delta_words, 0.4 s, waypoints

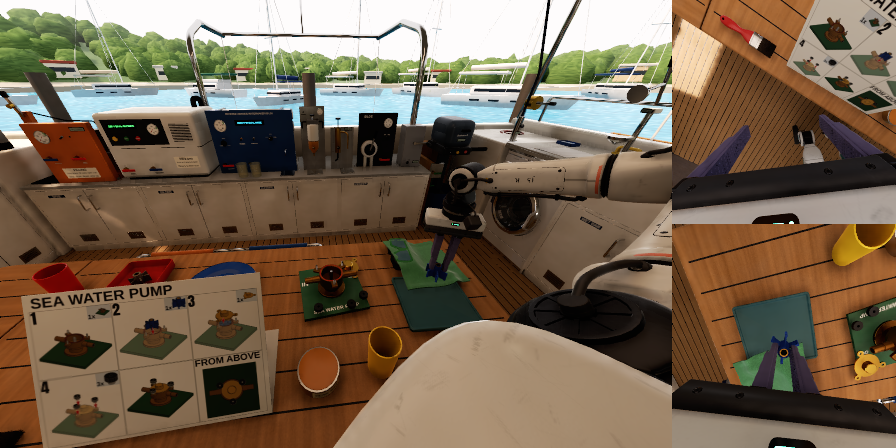R 291 441 472, 0 100 0, -96 0 27, 23. L -468 286 0, 0 100 0, 69 0 72, 128. Base. Head -46 33. Camera 596, 0 54 84, 100 0 0

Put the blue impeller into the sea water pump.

R left 141 up 14 away 21 cw 1 close 23 L right 0
